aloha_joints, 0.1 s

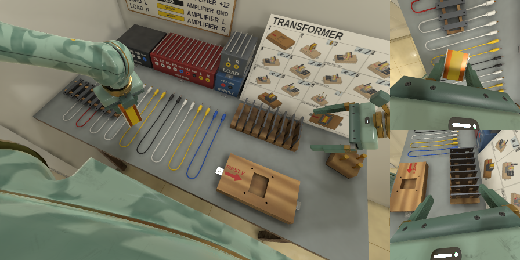R joints 67 48 -74 80 -80 71 -107, 522 -177 126, -1 75 -66, 98 13 13, 110. L joints 99 75 -117 133 90 -100 -23, 353 371 131, 12 28 -95, 89 -46 -2, 46. Torso joints 336. Base. Head 25 60. Camera 128 29 576, 46 22 -86, 43 -90 0
[1.731, 1.309, -2.036, 2.326, 1.564, -1.746, -0.395, 0.42, 1.166, 0.831, -1.296, 1.389, -1.403, 1.245, -1.864, 1.00, 0.336, 0.000, 0.000, 0.000, 0.442, 1.039]

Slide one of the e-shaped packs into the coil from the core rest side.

[1.736, 1.157, -2.035, 2.383, 1.574, -1.756, -0.345, 0.34, 1.114, 0.734, -1.269, 1.116, -1.296, 1.323, -2.001, 1.00, 0.336, 0.000, 0.000, 0.000, 0.444, 1.037]
